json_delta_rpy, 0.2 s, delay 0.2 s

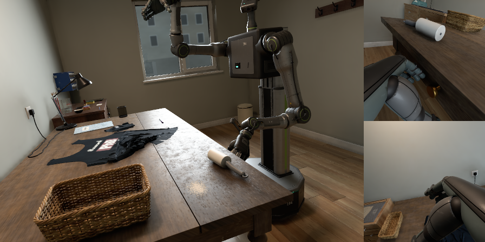R 696 76 1458, 23 73 -64, 96 -27 4, 114, tips 18 -13 147, 25 124 148, 5 125 149, -15 125 145, -33 123 122. L 527 406 670, 67 -23 -71, -32 -95 0, 98, tips 18 3 148, 24 -112 149, 5 -114 149, -15 -115 144, -32 -113 127. Camera 987 1306 1172, -27 -93 -26, -94 31 -12

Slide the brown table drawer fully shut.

{"right": {"position": {"x": 1.0, "y": 0.0, "z": -0.3}}, "left": {"position": {"x": -23.8, "y": -0.4, "z": 4.7}, "grip": 0.88}}
